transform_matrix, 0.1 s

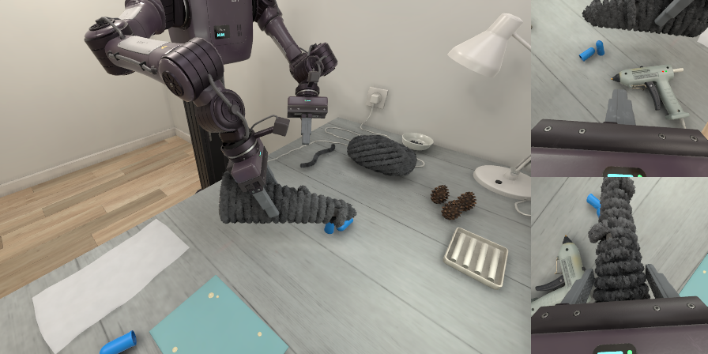R 661 -339 139, 33 29 -90, 66 -75 -1, 76. L 580 -112 162, 42 -52 -74, -78 -63 0, 0. Camera 924 -629 473, -57 58 -58, 72 69 -1
right matrix: 0.680 0.657 0.325 0.661 0.589 -0.754 0.290 -0.339 0.436 -0.006 -0.900 0.139; gripper: 0.076
left matrix: 0.464 -0.779 0.421 0.580 -0.582 -0.626 -0.519 -0.112 0.668 -0.004 -0.744 0.162; gripper: 0.000

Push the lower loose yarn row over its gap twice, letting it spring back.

right matrix: 0.766 0.523 0.374 0.667 0.471 -0.852 0.229 -0.366 0.438 0.001 -0.899 0.140; gripper: 0.075
left matrix: 0.464 -0.780 0.420 0.580 -0.582 -0.625 -0.519 -0.112 0.668 -0.003 -0.744 0.162; gripper: 0.040
